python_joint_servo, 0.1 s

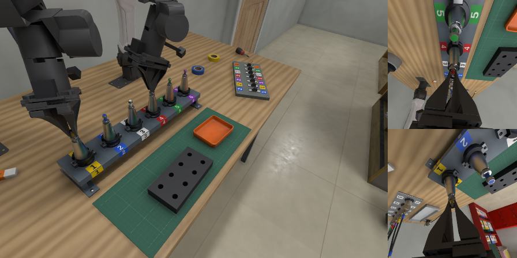R joints 40 7 90 77 115 77, 325 -124 149, 34 -27 -90, 62 78 0, 10. L joints 28 11 84 78 66 -74, 345 115 150, -10 -41 -91, 97 -23 0, 9. Camera 686 -269 472, -32 65 -69, 85 52 9
right.servo_j([0.690, 0.117, 1.570, 1.352, 2.008, 1.340])
right.gripper.move(0.010)
left.servo_j([0.483, 0.199, 1.472, 1.356, 1.146, -1.299])
left.gripper.move(0.009)

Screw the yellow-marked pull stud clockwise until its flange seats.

right.servo_j([0.690, 0.114, 1.574, 1.335, 2.007, 1.284])
right.gripper.move(0.025)
left.servo_j([0.483, 0.196, 1.477, 1.336, 1.146, -1.240])
left.gripper.move(0.024)
